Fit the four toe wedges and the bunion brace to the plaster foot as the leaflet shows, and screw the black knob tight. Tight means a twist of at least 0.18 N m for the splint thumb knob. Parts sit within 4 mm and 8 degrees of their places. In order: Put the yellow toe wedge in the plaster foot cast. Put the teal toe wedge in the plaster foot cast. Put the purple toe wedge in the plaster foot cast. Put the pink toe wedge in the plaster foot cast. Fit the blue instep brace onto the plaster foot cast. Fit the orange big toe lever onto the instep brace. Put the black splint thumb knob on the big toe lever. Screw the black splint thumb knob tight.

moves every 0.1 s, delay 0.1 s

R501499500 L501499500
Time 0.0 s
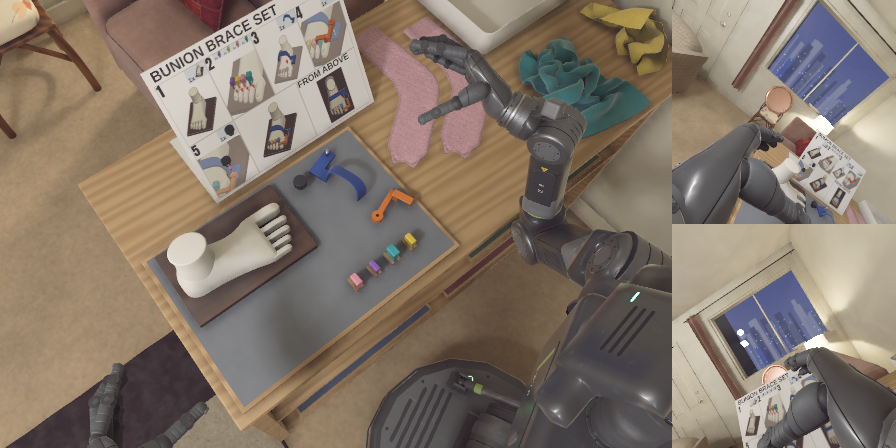C566 R534672390401516497491464593096t515488623i521606624m504606625r487607622l472604602e603750357 L444677274538521590592499462096t515512623i521394624m504394625r487393622l472396602e488726185

R501496500e512494504 L501495499e501493494
R502488499e530482508 L502487499e502479485
R503478499501500501500e541469510 L503477499500500501500e504464480
R503471498e540460511 L503470499e504458481
R502469499e533458512 L502469499e503457484
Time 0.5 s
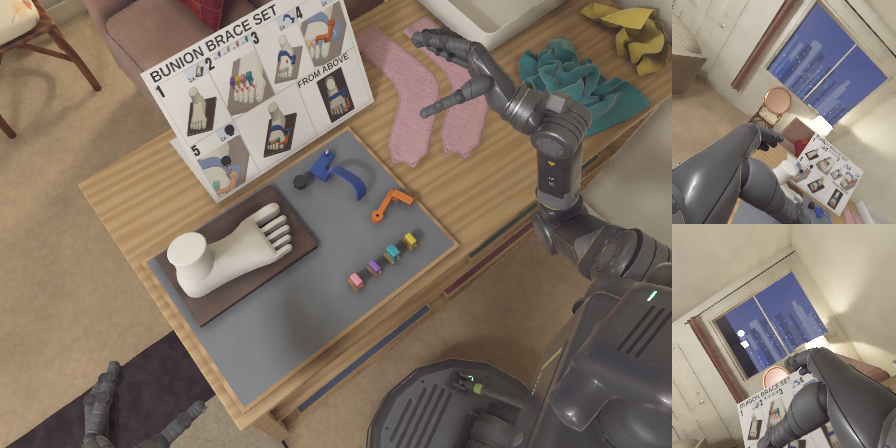C566 R535665390401515497492463593096t515488623i521606624m504606625r487607622l472604602e615740361 L445670274538521590592499461096t515512623i521394624m504394625r487393622l472396602e488715179

R500473500e526461509 L500473500e503462488
R499477501e522465505 L498478500e504466490
R498484501499500499500e521470499 L498484501e506470491
Re519478497 L498492500e506477491
L500499501500500499500
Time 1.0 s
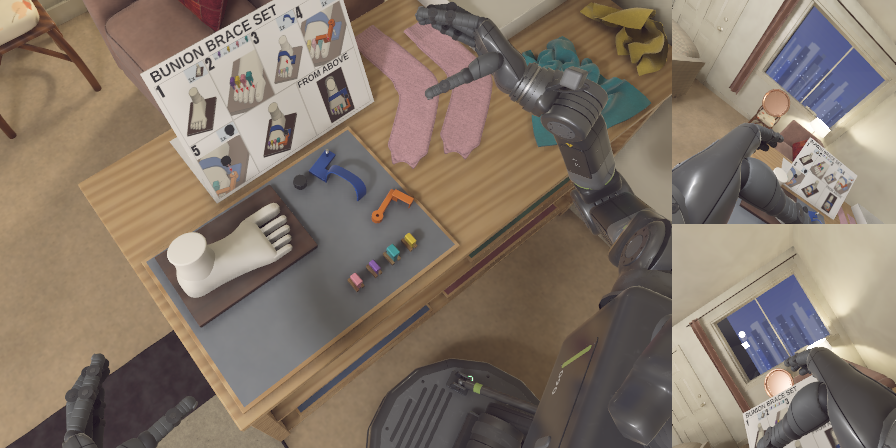C566 R534656390401516497491464593096t515488623i521606624m504606625r487607622l472604602e626724363 L445660274538521590592500461096t515512623i521394624m504394625r487393622l472396602e490699174

hold
hold
L499498500
hold
B500503500
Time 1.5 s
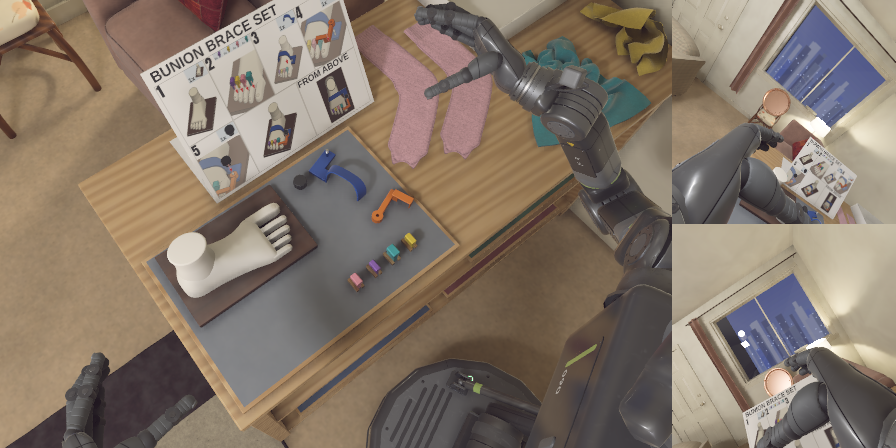C566 R534656390401516497491464593096t515488623i521606624m504606625r487607622l472604602e627723363 L444661274538521590592498461096t515512623i521394624m504394625r487393622l472396602e491698174

R500499500 B501513500
B503528500
B504542500
B504551500
B505555500
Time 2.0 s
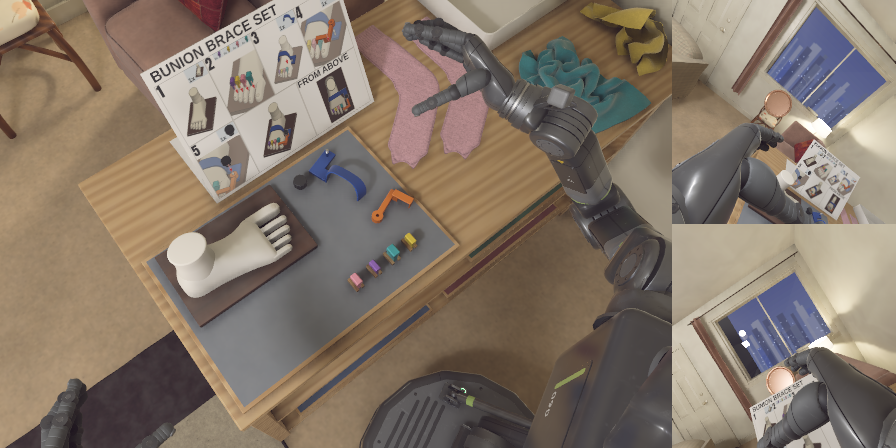C566 R525656377401516497491464593096t515488623i521606624m504606625r487607622l472604602e618723350 L435661261538521590592499461096t515512623i521394624m504394625r487393622l472396602e482699161

B505554500
B504546500
B503535500
B501518501
hold
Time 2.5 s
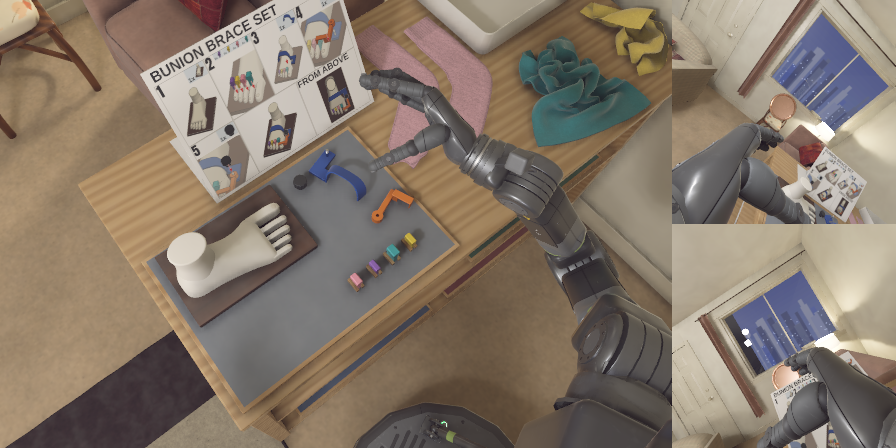C566 R512656358401516497491464593096t515488623i521606624m504606625r487607622l472604602e606724332 L422661242538521590592498461096t515512623i521394624m504394625r487393622l472396602e469698143

hold
hold
L499500498
hold
hold
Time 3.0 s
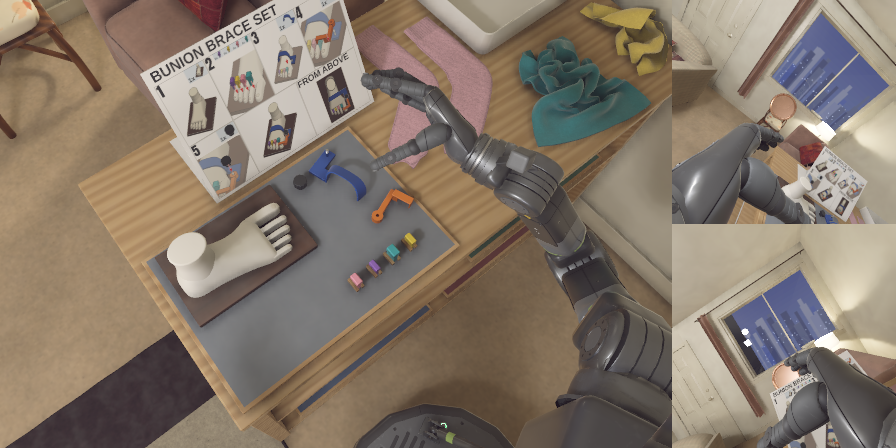C566 R513656360401516497491464593096t515488623i521606624m504606625r487607622l472604602e606724332 L424661243538521590592499462096t515512623i521394624m504394625r487393622l472396602e470698143

hold
hold
hold
hold
hold
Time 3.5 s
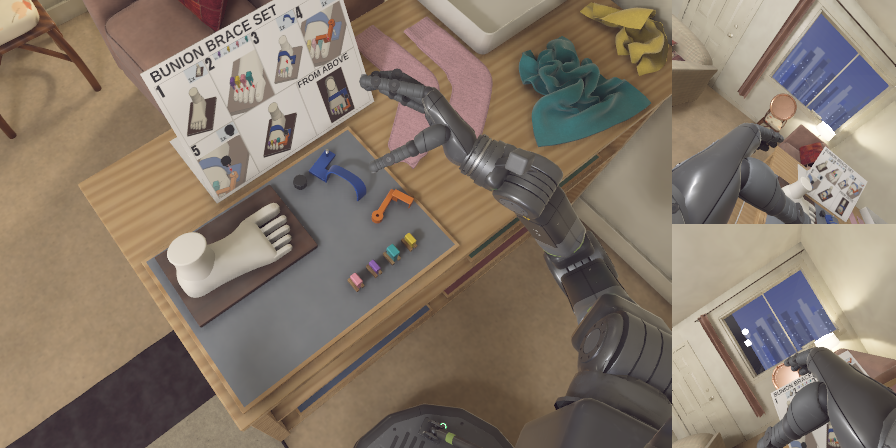C566 R513656359401516497491464593096t515488623i521606624m504606625r487607622l472604602e606723332 L423661243538521590592499462096t515512623i521394624m504394625r487393622l472396602e470698143

hold
Ri499500500m500493500r500499500
Ri497500500m500467494r500480501l501492504
Ri495500500m501444473r501448487l503463506
Ri495500500m502448456r502437457l507439486
Rm501471460r502456447l507445457
Rr502484459l505472452
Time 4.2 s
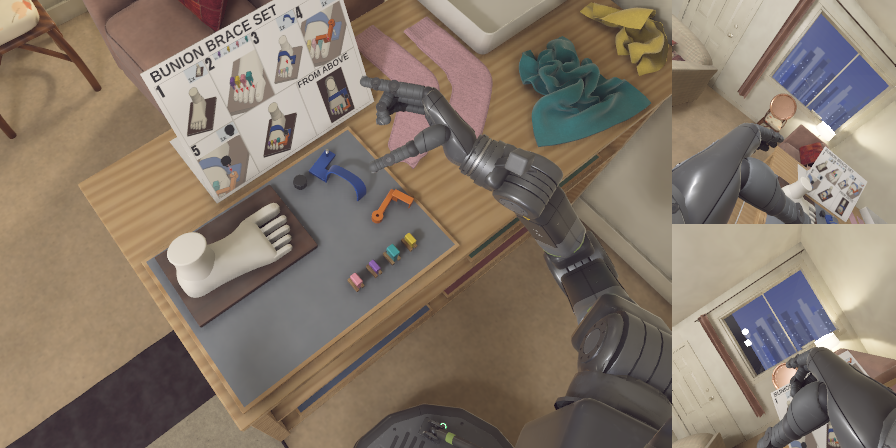C566 R513656359401516497491464593072t515488623i516605624m505545585r489541584l478543590e606723332 L423661243538521590592499462096t515512623i521394624m504394625r487393622l472396602e470698143

Rm501498492r501498486l501496471
Rm501499494r500500498l500501491
Rr500500498l500500498
Rm500500497r500500498l500500498
Rr500500498
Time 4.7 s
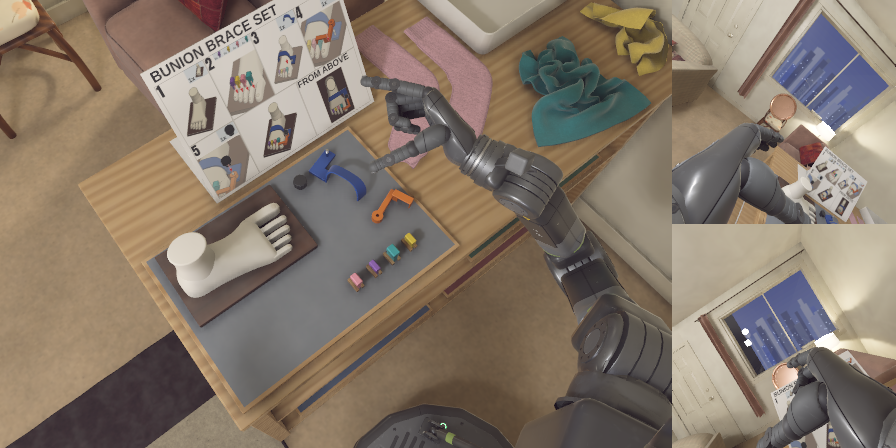C566 R513656359401516497491464593072t515488623i515605624m506543574r490540568l479539560e606723332 L424661243538521590592499462096t515512623i521394624m504394625r487393622l472396602e470698143

R499499498499498501500t500505502i500489502r500501498
R498497494496495503500t500511502i500483502
R498497493495495504500t500511501i500484501
R499498496497497503500t500512500i500489500
Rt500510500i500489500
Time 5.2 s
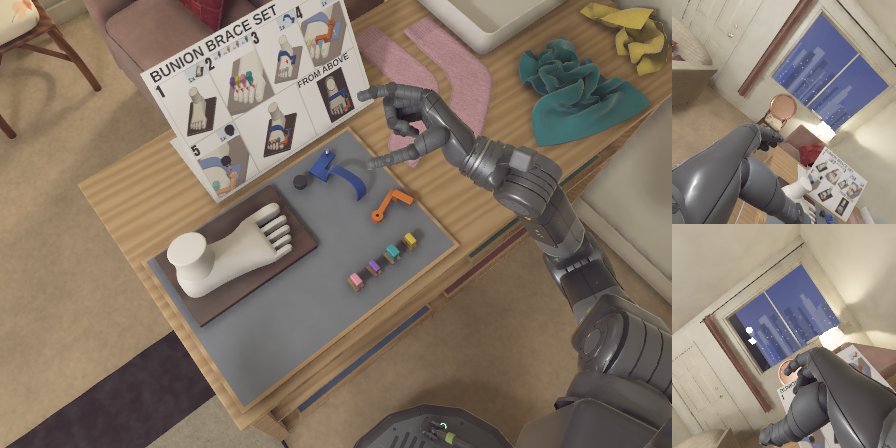C566 R512655357401512491488468594051t515500625i515587625m506543574r490540566l479539559e605724332 L424661243538521590592499462096t515512623i521394624m504394625r487393622l472396602e470698143

Rt500511500i500488500
R500499500t500512500i500489500
Rt500510500i500489500
Rt500510500i500495500
Rt500509500i500495500
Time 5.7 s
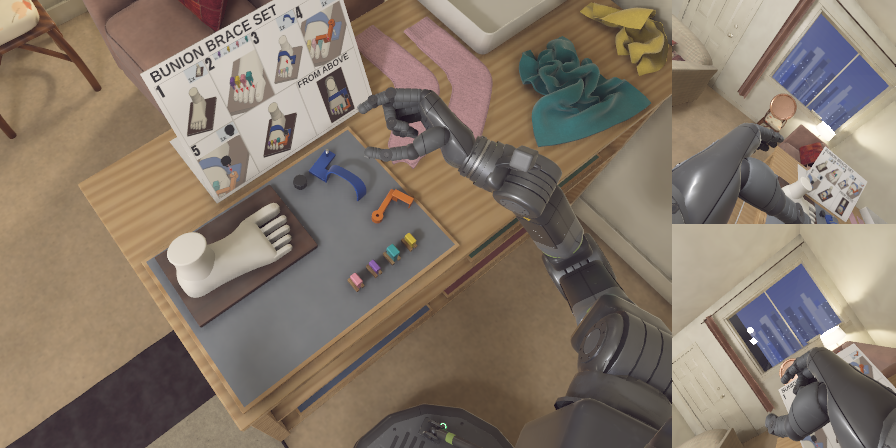C566 R512655357401512491487468594027t515516625i515571626m506543574r490540566l479539559e605724332 L424661243538521590592499462096t515512623i521394624m504394625r487393622l472396602e470698143

R500499499500499500500t500505500i500498500
R500499498498498501500t500508498i501487497m500500499r500500499l500500499
R499498496496497502500t500501500i500499500m500500501r500499500l500500501
R497498493494495504500t500505499i500496499m500500501r500499500l500500501
R496497490493493505500t501515497i501489497m500500498r500500498l500500499e500501499
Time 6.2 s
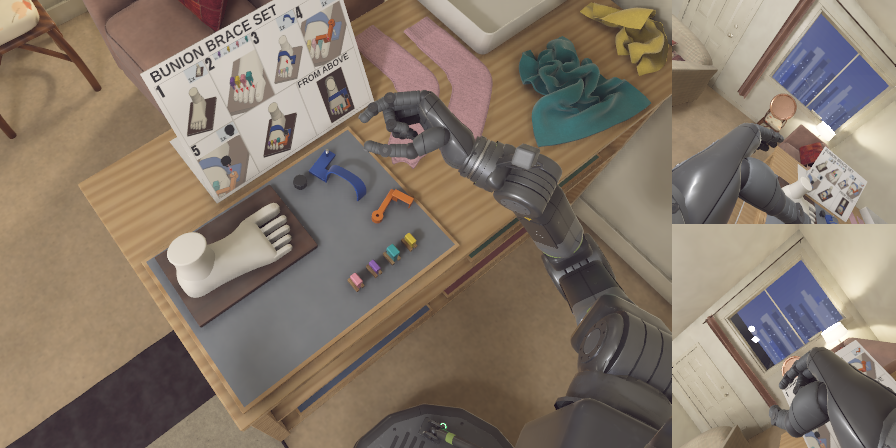C566 R512655356401509487485472595016t515524624i516566625m506543575r490540566l479539560e605725332 L424661243538521590592499462096t515512623i521394624m504394625r487393622l472396602e470698143

R496496488490490507500t500501500i500501500m500500499r500501500l501500500e502500499
R496494486488488508500i499506501m500501500e502500500
R497493485485487509500m500500502r500500501l500500501e499501499
R497491483483485509500m500500501e499501498
R498490482481483510500e499501498
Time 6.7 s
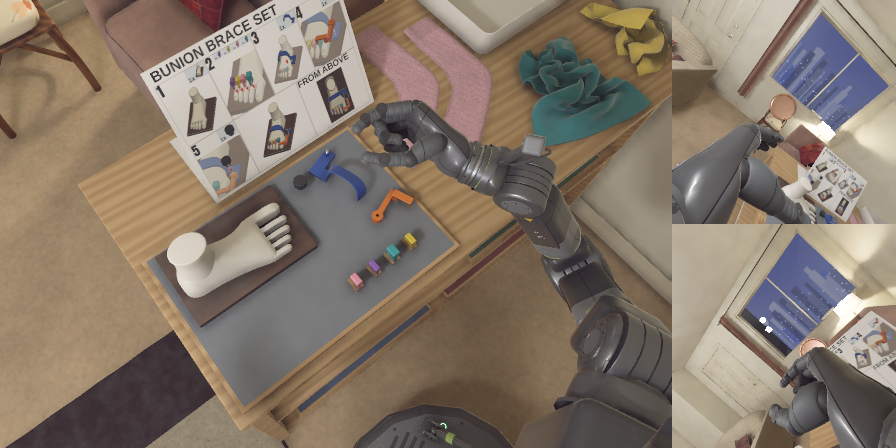C566 R510651348406491468469489594016t515525624i515568625m506544575r490540566l479539560e605725331 L424661243538521590592499461096t515512623i521394624m504394625r487393622l472396602e470698143

R499487480478481512500e499502498
R501487480475480512500e499503497
R504484481473479513500e499502497
R507482483471477513500e499502497
R509480486468475513500e499503497
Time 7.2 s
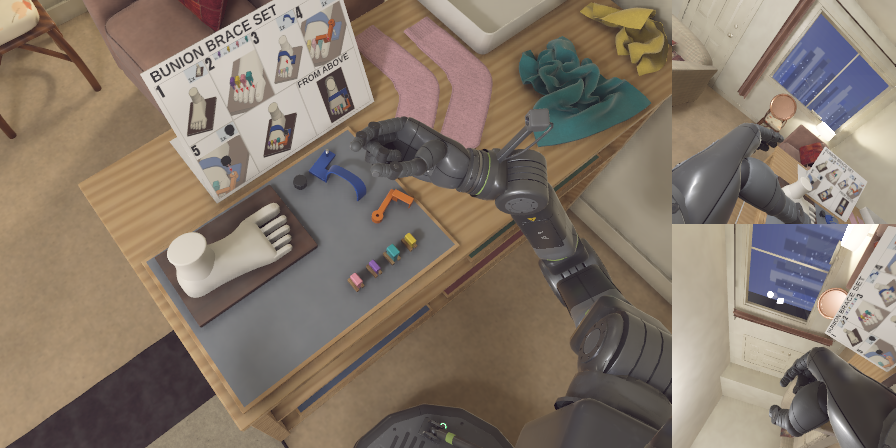C566 R512643338426455450438516577017t515525624i515568625m506544574r490540566l478539560e604726330 L423661243538521590592499462096t515512623i521394624m504394625r487393622l472396602e470698143

R511479489466474513500e498502497
R514478493463472513500e499503497
R516478497461471513500e499504496
R517478503459470513500e498504496
R518480508458469513500e497504496
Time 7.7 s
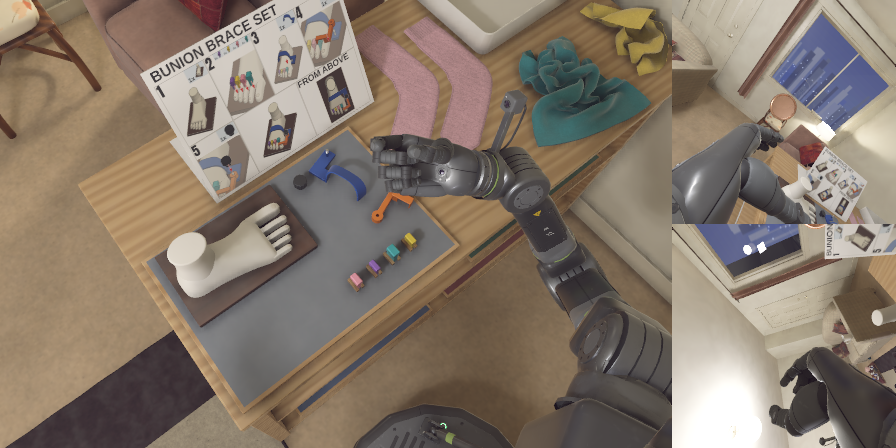C566 R520631336462414466408532524017t515525624i515568625m506544574r490540566l478539560e603728328 L423661243538521590592499461096t515512623i521394624m504394625r487393622l472396602e470698143

R517483514456467512500e497504495
R517485519455466512500e497504495
R515488524453464512500e496504495
R513494528453463512500e496505494
R510499531452462511500
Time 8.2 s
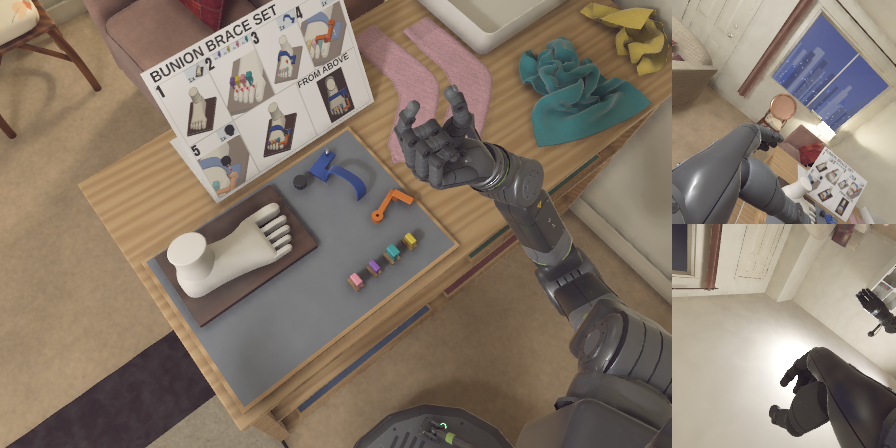C566 R528624348484404524412503453017t515525624i515568625m506544574r490540566l478539560e603729326 L424661243538521590592499461096t515512623i521394624m504394625r487393622l472396602e470698143

R506504533451461511500
R502509533451461511500
R498513532451460512500
R494518530452460511500
R490522527451459512500
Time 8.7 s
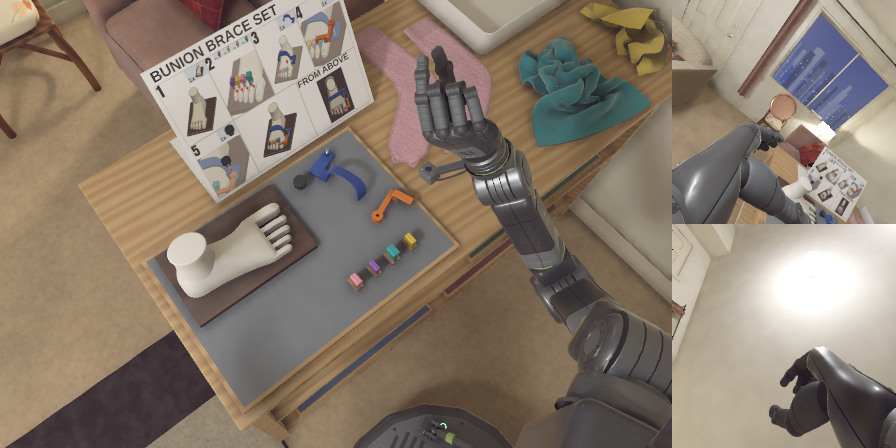C566 R528631365463443573460439432017t515525624i515568625m506544574r490540566l478539560e601731324 L423661243538521590592499462096t515512623i521394624m504394625r487393622l472396602e470698143

R487525522451459511500
R484526517452460511500e497504495
R482527512453460511500e497504495
R481527506454461511500e495505494
R480527501454461510500e497504495
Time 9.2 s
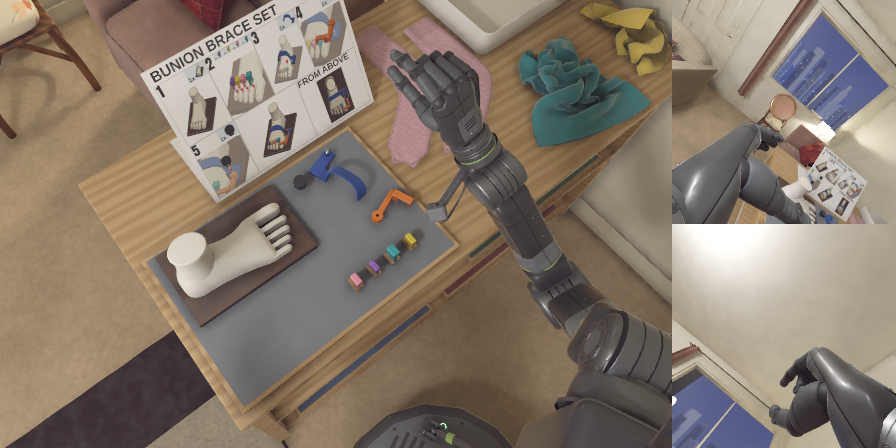C566 R518645372421489560505401489017t515525624i515568625m506544574r490540566l478539560e600733321 L423661243538521590592499462096t515512623i521394624m504394625r487393622l472396602e470698143

R481527496455463509500e498504495
R482529494456465506500e500503495
R484538495455469501500
R489551498459475491500e514501493
R498566502465483481500e524499492
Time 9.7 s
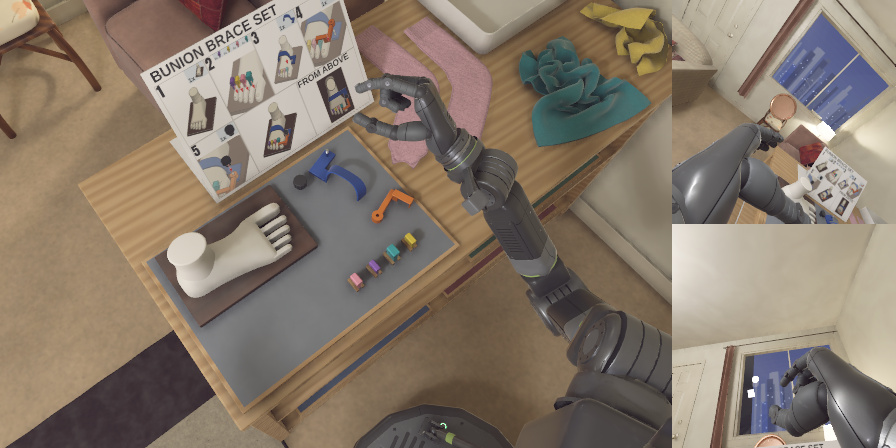C566 R509664369401511509497421561017t515525624i515568625m506544574r490540566l478539560e601734318 L423661243538521590592499462096t515512623i521394624m504394625r487393622l472396602e470698143

R508572504475490474500e529496493
R517572504482494471500e530495493
R523568502487496470500e529493494
R527563499489496471500e528492494
R530557496490496473500e526491495
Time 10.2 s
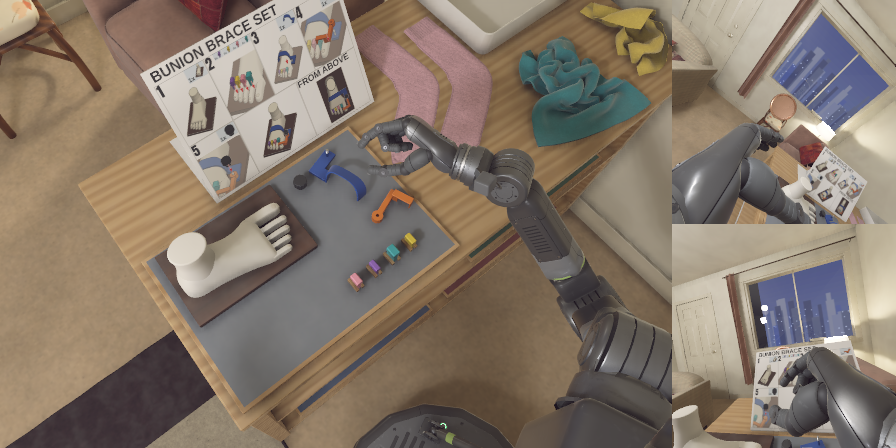C566 R517699369416553488460455580017t515525624i515568625m506544574r490540566l478539560e615732315 L424660243538521590592499461096t515512623i521394624m504394625r487393622l472396602e470698143

R532550494491495475500e524492496
R531543493492495478500e521492497
R530537492492495480500e519491498
R528531491492495483500e517491498
R527525491493495485500e514492498
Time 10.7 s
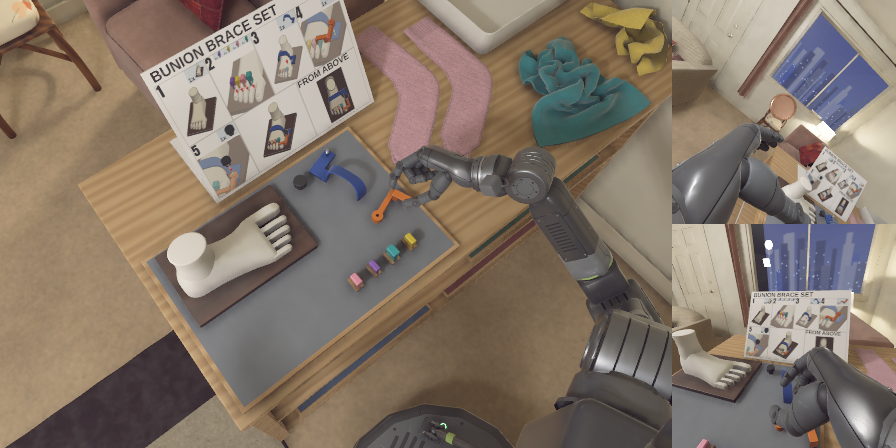C566 R533721365440575473443483580017t515525624i515568625m506544574r490540566l478539560e625728312 L424660243538521590592499461096t515512623i521394624m504394625r487393622l472396602e470698143

R523519492494496487500e512494499
R519514493496497490500e509495499
R514511495497498492500e508496500
R510508496497498494500e505496500
R506504498
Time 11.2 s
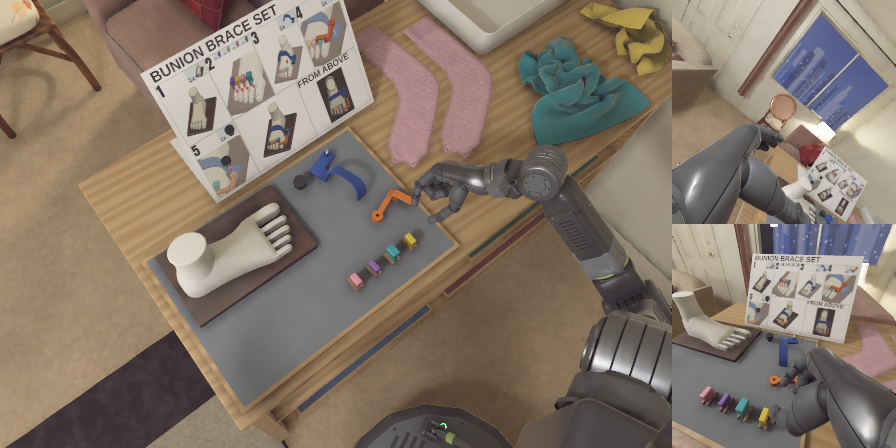C566 R542728361454582465438499578017t515525624i515568625m506544574r490540566l478539560e629726312 L424660243538521590592499461096t515512623i521394624m504394625r487393622l472396602e470698143

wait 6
R499499500
hold
hold
R498507498
R497515495
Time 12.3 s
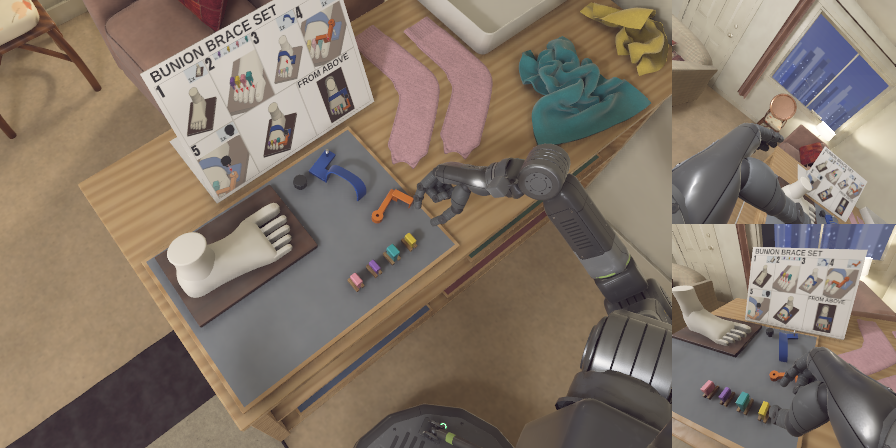C566 R543728361455582464437500578017t515525624i515568625m506544574r490540566l478539560e629726311 L424660243538521590592499462096t515512623i521394624m504394625r487393622l472396602e470698143

R495523492500501500500
R494526491
R493524492
R493522492
R492517493
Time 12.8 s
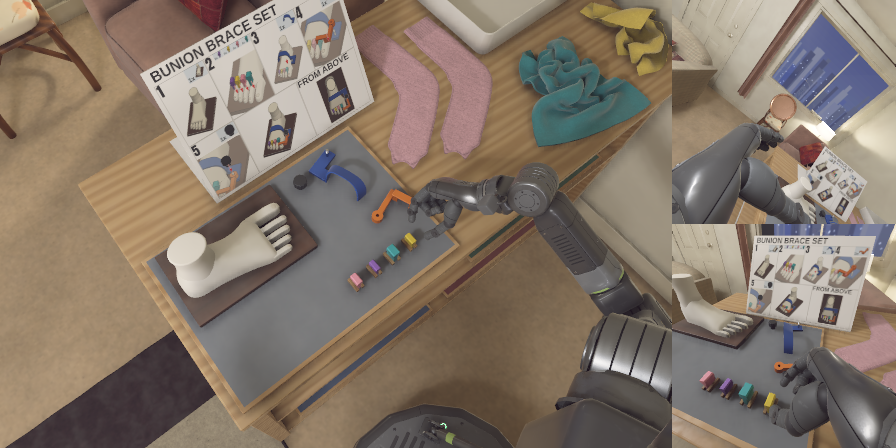C566 R540739357455582464438500578017t515525624i515568625m506544574r490540566l478539560e628730304 L424660243538521590592499462096t515512623i521394624m504394625r487393622l472396602e470698143

R493514494t500502500i500498500
R495508497t500505500i500496500
R497504499
Rt500504500i500496500
R499501500t500503500i500496500
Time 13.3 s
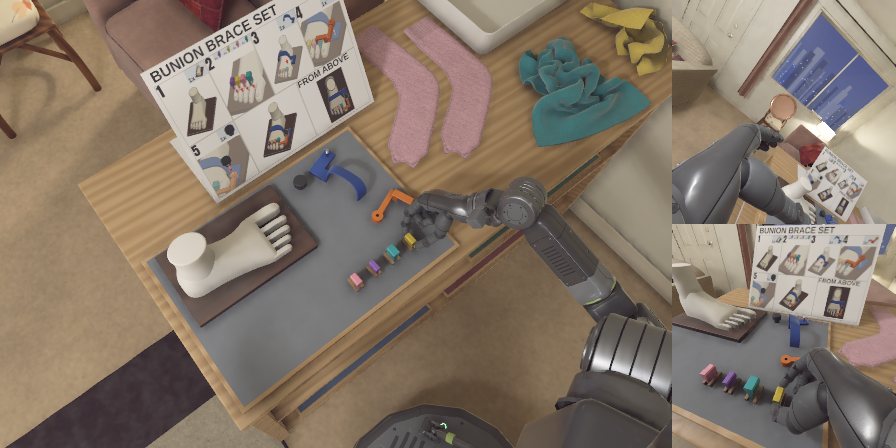C566 R538744355455582464438500578011t515529624i515565625m506544574r490540566l478539560e627731302 L424660243538521590592499462096t515512623i521394624m504394625r487393622l472396602e470698143

Rt500503500i500496500
Rt500502499i500497499
Rt500507498i501492498m500500498r500500498l501500498
Rt501513496i502488496m500500497r500500497
Ri502488496m500500497l501500497
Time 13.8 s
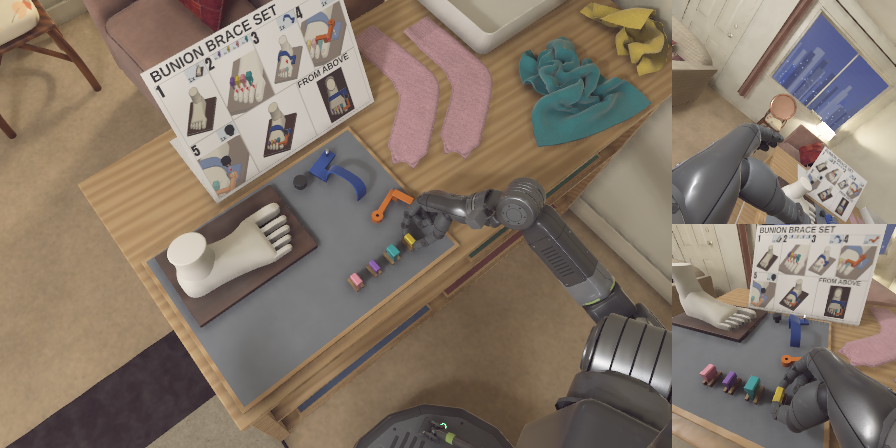C566 R538745355455582464438500578009t515530624i515563625m506544573r490540565l479539559e627731302 L424660243538521590592499462096t515512623i521394624m504394625r487393622l472396602e470698143

R500494500t501514496i502487496m500500497r500500497l501500497
R500485500m500500497r500500497
R495476500500504500500m500500497r500500497l501500498
R487473499499510500500m500500497r500500497l500500498
R476477499499517500500
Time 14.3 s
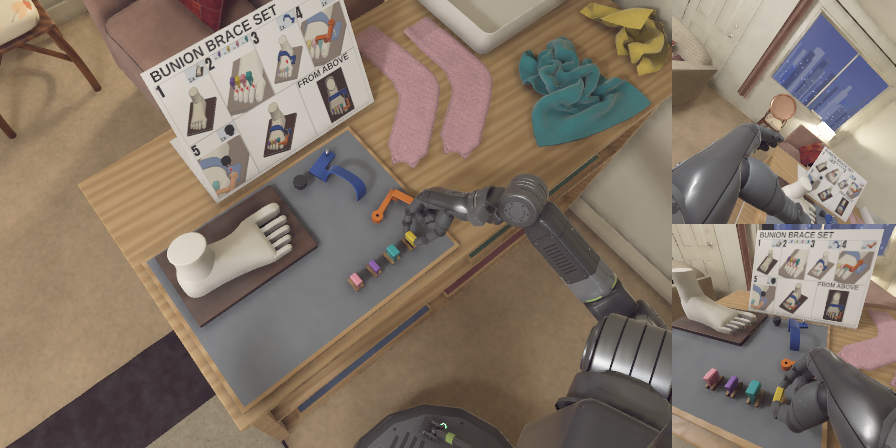C566 R537739355454582466441500580008t515530624i515562625m507544569r490540561l479539555e626731305 L424660243538521590592499462096t515512623i521394624m504394625r487393622l472396602e470698143

R465486498498524500500m500500497r500501497l500500498
R458493498498529500500e448524495
R455495498498532500500m500500497l500501498
R455495498498533500500
R454495498498533501500m500501498r499501499
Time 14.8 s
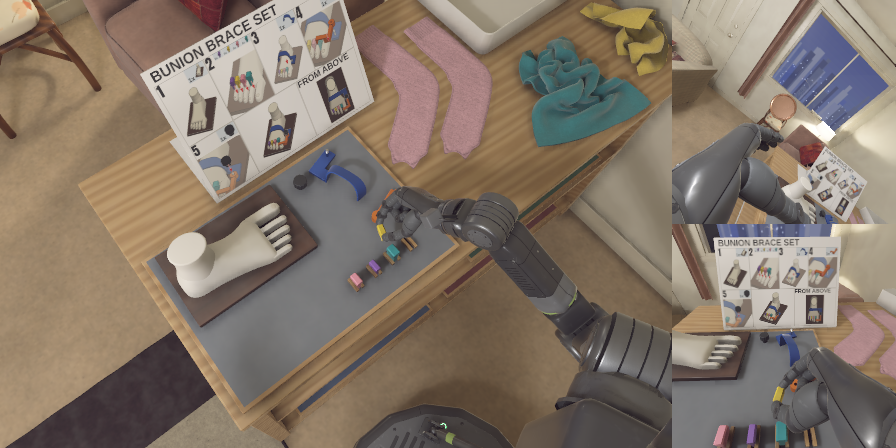C566 R519733355443581485479503598008t515531624i515562625m507544565r491541557l479540552e602741303 L424661243538521590592499462096t515512623i521394624m504394625r487393622l472396602e470698143

R454495498498533500500e435506500
R454495498498533500500m500501499r499501499l500501499e441497513
R456495499498532500500e443490519
R455496499498532500500e437487512
R455495499498532500500r500502499l500501500e431484501
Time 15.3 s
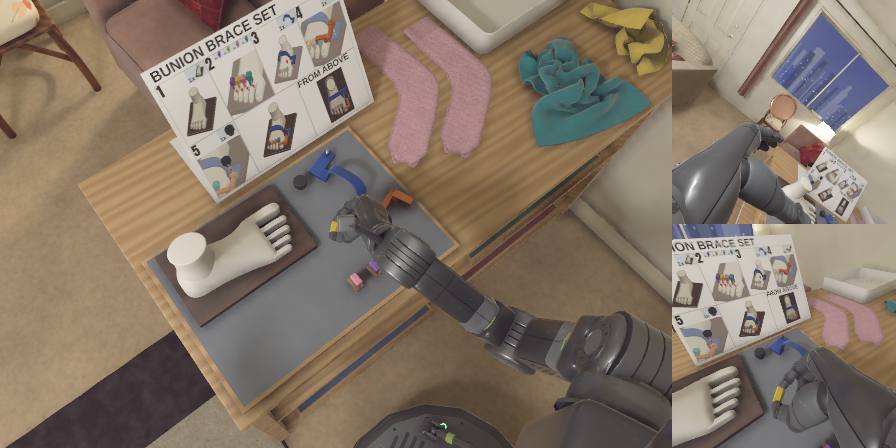C566 R496731355442581513532507594008t515531624i515562625m507545563r490542556l478541551e572740306 L423661243538521590592499462096t515512623i521394624m504394625r487393622l472396602e470698143

R454495499498533500500e427479491
R456495498498531501500e430475486
R458496498498530501500e437469489
R468501498499523500500e455473498
R482508500499513500500e478483503
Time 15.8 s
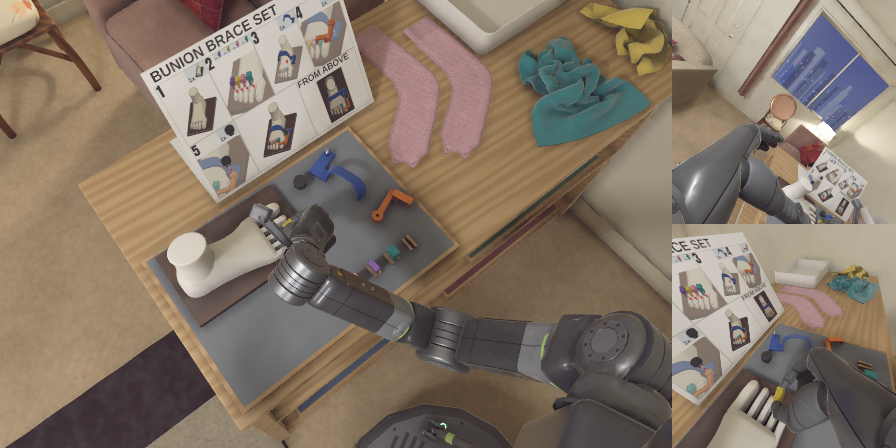C566 R475730354455581538575510566008t515531624i515562625m507545563r490543556l478542551e541727302 L423661243538521590592498462096t515512623i521394624m504394625r487393622l472396602e470698143

R494511501499506500500e494495503
hold
R501502500500500500500
hold
hold
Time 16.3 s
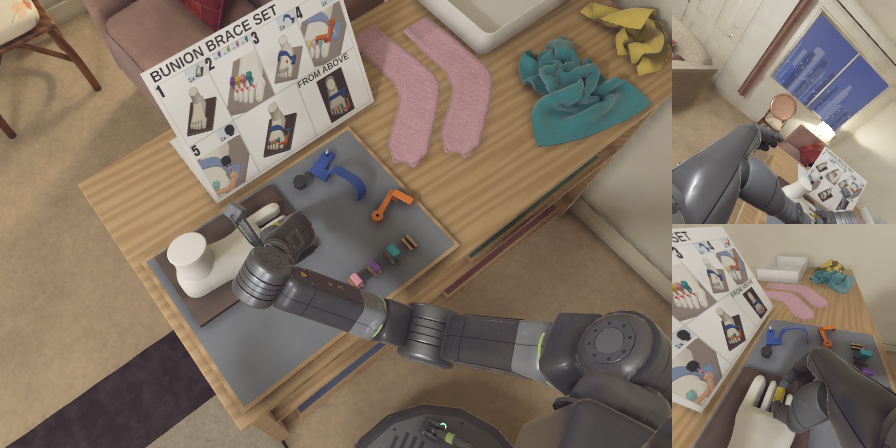C566 R472733354459581541580510559008t515531624i515562625m507545563r490543556l478542551e540726303 L423661243538521590592499461096t515512623i521394624m504394625r487393622l472396602e470698143

hold
hold
R503499501
hold
hold
hold
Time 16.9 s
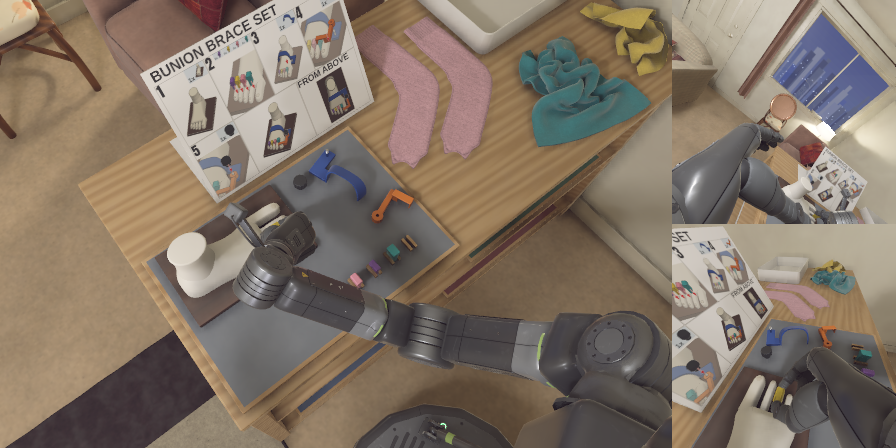C566 R472733355459582541580510560008t515531624i515562625m507545563r490543556l478542551e540726303 L423661243538521590592499462096t515512623i521394624m504394625r487393622l472396602e470698143

R502502499502500502500
R502504498504501504500
R502507497504501505500
R501507497504501505500
R501510498
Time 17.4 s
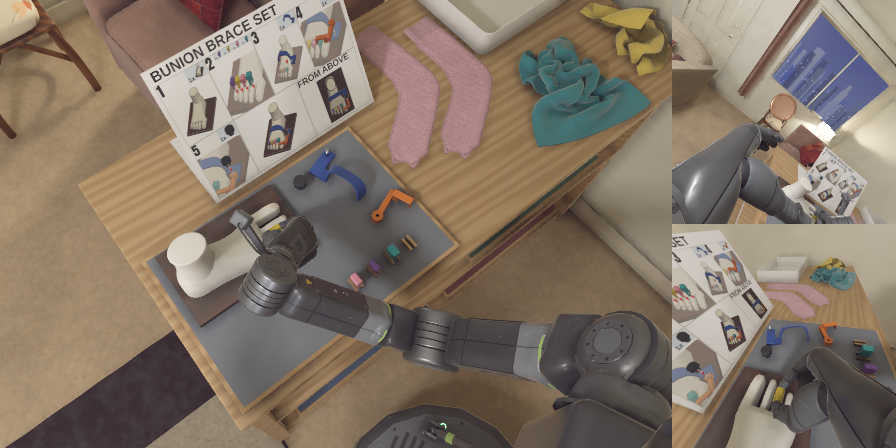C566 R473735354455577545580512559008t515531624i515562625m507545563r490543556l478542551e543729301 L423661243538521590592498461096t515512623i521394624m504394625r487393622l472396602e470698143

R501510499
R501511500
R501510500t502510497i502490497
R501507500t501503499i501497499
R501503500t500499500i500501500
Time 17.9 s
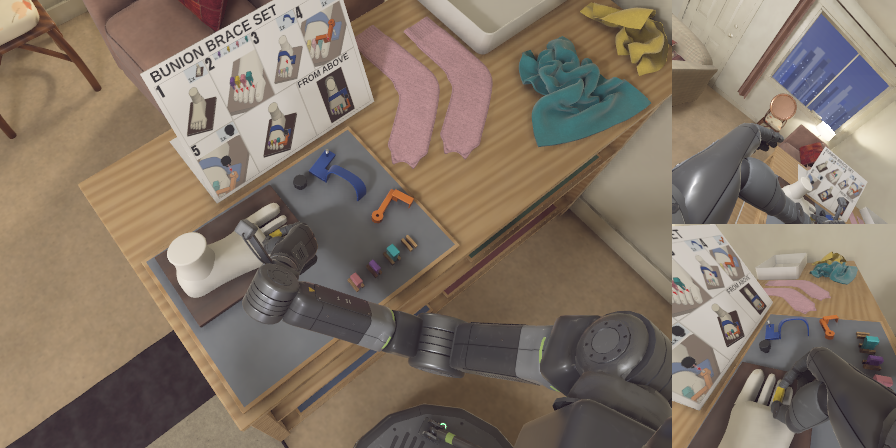C566 R472740353455576546580512559009t515530624i516563625m507545563r490543556l478542551e545731300 L423661243538521590592498462096t515512623i521394624m504394625r487393622l472396602e470698143

hold
Rt499498500i499502500
Rt500497500i500502500
Rt499496500i500503500
R501500500t499495500
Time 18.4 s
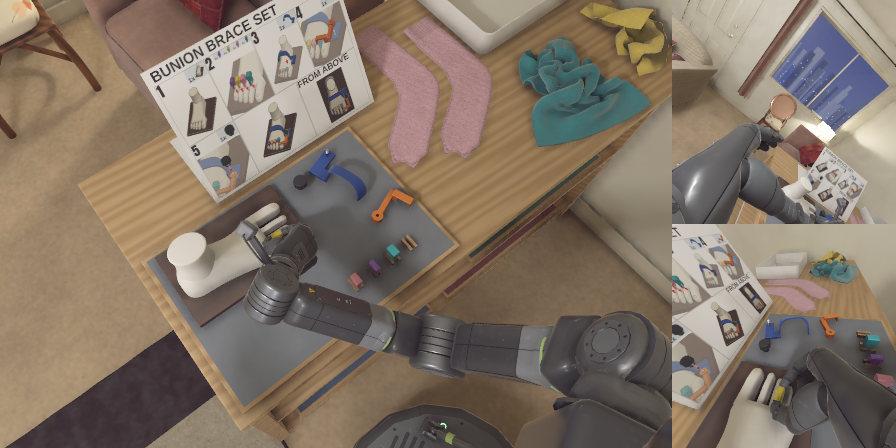C566 R473740353455576546580512559012t516529623i515566625m507545563r490543556l478542551e545731299 L423661243538521590592498461096t515512623i521394624m504394625r487393622l472396602e470698143

Ri500501500
R501498500t499494501
R501490500t498494501
R502482500500499500500t498494501
R510477501501494500500t499497501m500499502r500499501l500499501
R521479501501487499500t500501500i500501500m500499505r500499502l500500503
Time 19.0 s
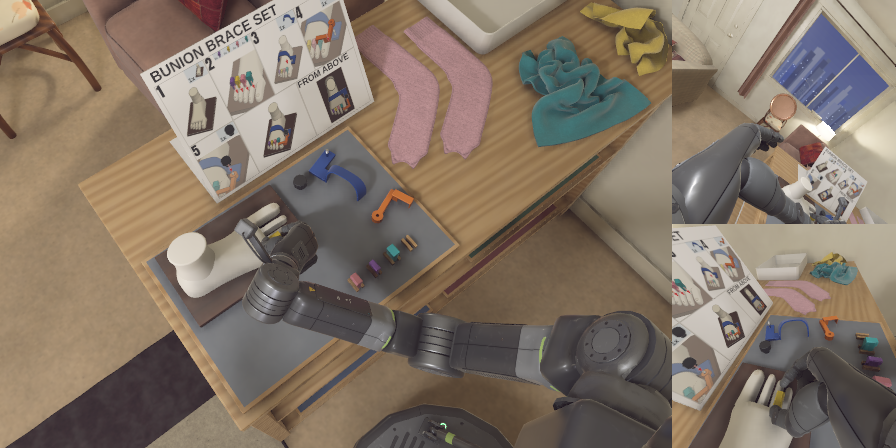C566 R473737353454576545579512560018t514523624i515568625m507545563r490543556l478542551e545730300 L423661243538521590592498462096t515512623i521394624m504394625r487393622l472396602e470698143

R533488501502478498500m500498507r500498506l500499504e544518516
R539496501502473498500t501502500m500499507r500499504l501498506e560521518
R542501502502470498500m500498504r500498506e569518519
R543501501502469498500m499500502r500499505l501500502e573513518
R543501501502469498500m499500502l500500502e576506518
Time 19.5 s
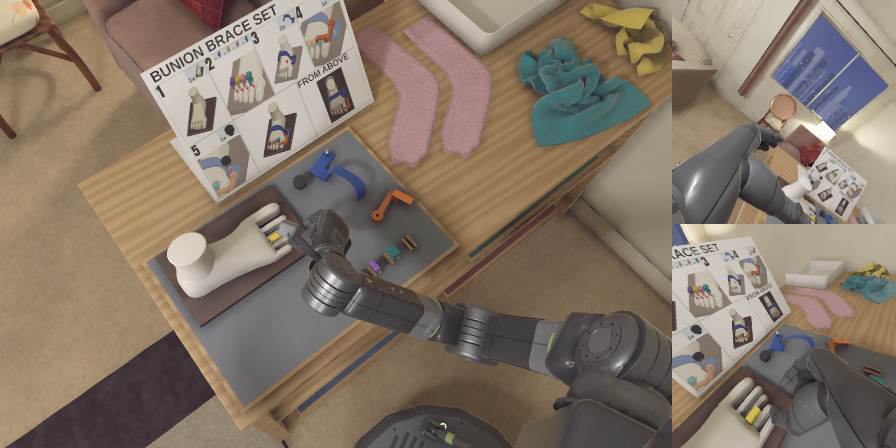C566 R488733353442577527550508586016t515525624i515569625m507542572r490540562l478539558e572739309 L423661243538521590592499461096t515512623i521394624m504394625r487393622l472396602e470698143

R542501501502469498500e577498518
R542501501502469498500r500500501e580490519
R542501501502469498500m500501502e582481519
R541501501502469498500l501500501
R541501501502469498500
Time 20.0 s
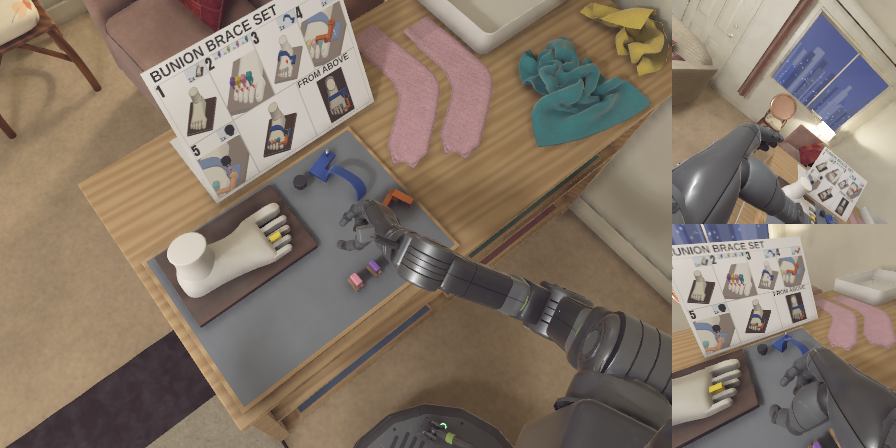C566 R508734352438579499501503600016t515525624i515569625m506543574r490540566l478540559e610733317 L423661243538521590592499461096t515512623i521394624m504394625r487393622l472396602e470698143

R540501500502469498500
R539501500501470498500
R536500500501471498500
R532500501501474499500
R524500501501480500500
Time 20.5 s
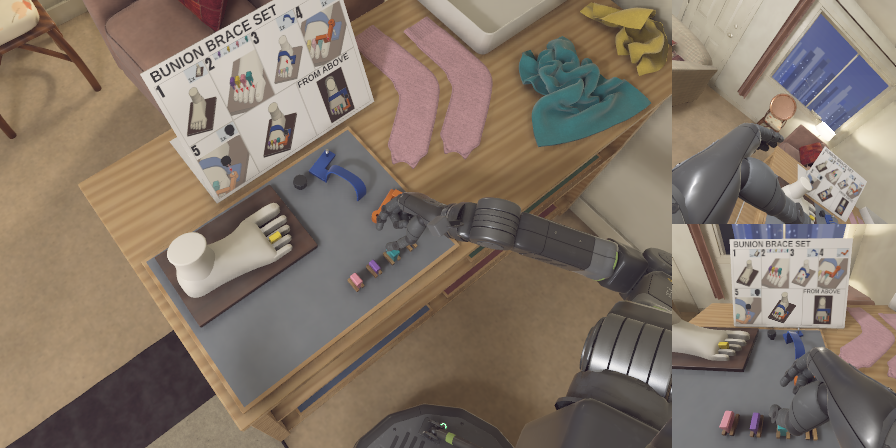C566 R527734352449581472453500588016t515525624i515569625m506543574r490540566l479540560e640710323 L424660243538521590592499461096t515512623i521394624m504394625r487393622l472396602e470698143

R517500501501486500500
R508500500
R503500499
hold
hold
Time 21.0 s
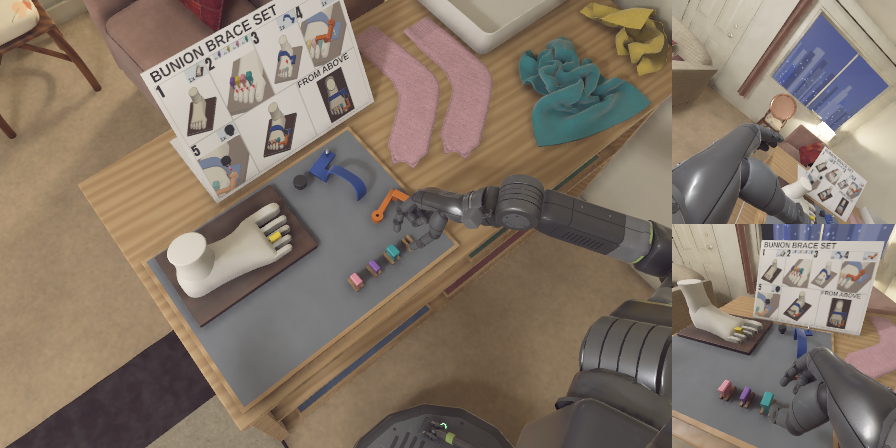C566 R533735352454582465439499579016t515525624i515569625m506543574r490540566l479540560e644704323 L424660243538521590592499462096t515512623i521394624m504394625r487393622l472396602e470698143

hold
hold
hold
R498500499
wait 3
R497505499500499499500
R494510497
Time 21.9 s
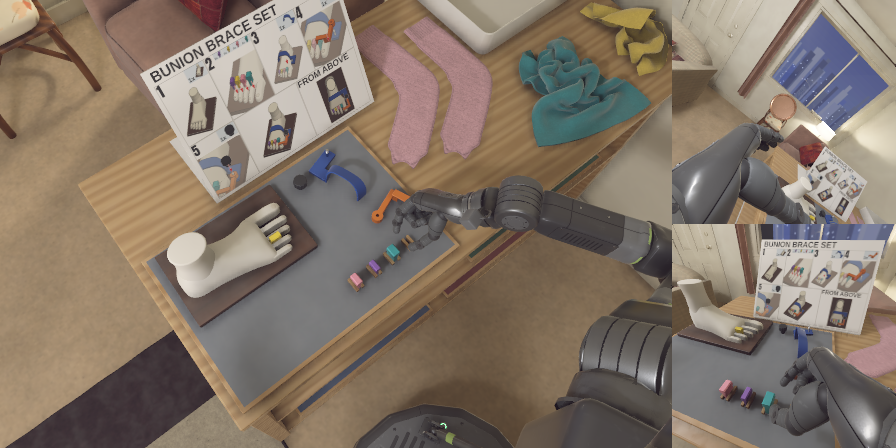C566 R533735351454582465439499580016t515525624i515569625m506543574r490540566l479540560e644704323 L424660243538521590592499462096t515512623i521394624m504394625r487393622l472396602e470698143

R492514495
R492515494e495504502
R492513495e495504502
R494510496t500502500i500497500e495505501
R496506497t500505500i500495500
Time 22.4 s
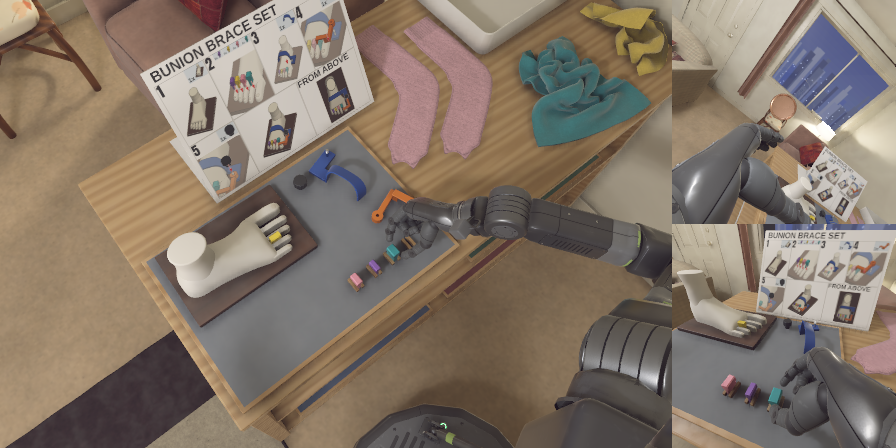C566 R530741349455582465439500579016t515525624i515569625m506543574r490540566l479540560e642706324 L424660243538521590592499462096t515512623i521394624m504394625r487393622l472396602e470698143

R498503498i500495500
R499501499t500504500i500495500
R499501500t500504500i500495500
Rt500501500i500498500
Rt500505499i501493498m500500499r500500499l500500499
